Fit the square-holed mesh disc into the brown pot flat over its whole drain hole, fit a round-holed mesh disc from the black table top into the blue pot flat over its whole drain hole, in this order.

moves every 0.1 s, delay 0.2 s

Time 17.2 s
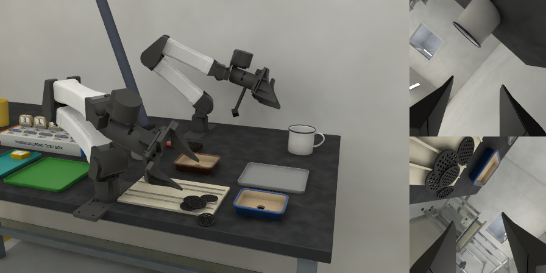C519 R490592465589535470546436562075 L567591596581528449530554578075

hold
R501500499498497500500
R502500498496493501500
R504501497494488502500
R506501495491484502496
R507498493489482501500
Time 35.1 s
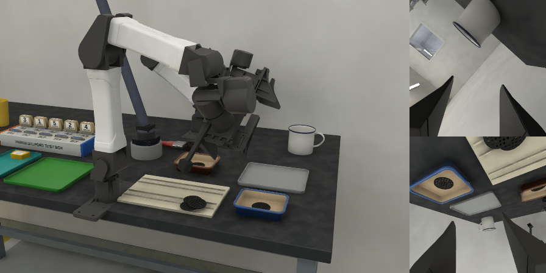C519 R515590474543575551421504561075 L567591596581528449530554578075

hold
hold
hold
hold
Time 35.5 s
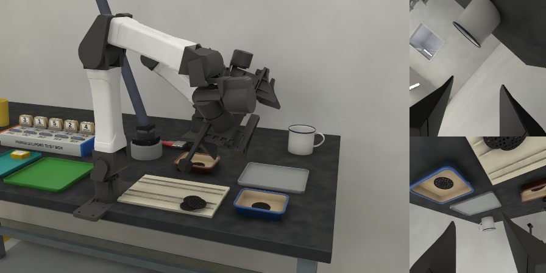C519 R515590474543575551421504561075 L567591596581528449530554578075

done
